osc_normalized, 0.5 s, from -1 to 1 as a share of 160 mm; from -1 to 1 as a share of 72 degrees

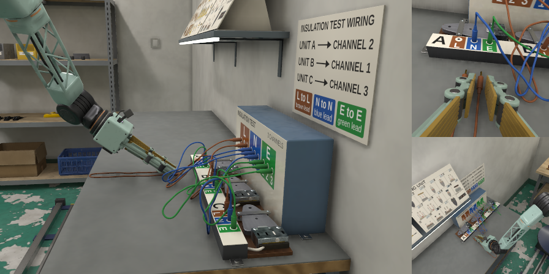R 655 842 27, 80 -5 -60, -6 -100 0, 21. Base. Camera 618 -262 404, 14 96 -24, 99 -14 1

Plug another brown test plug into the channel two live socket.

[-0.003, 0.001, -0.004, 0.000, 0.003, -0.001, 0.99, 0.000, 0.000, 0.000]
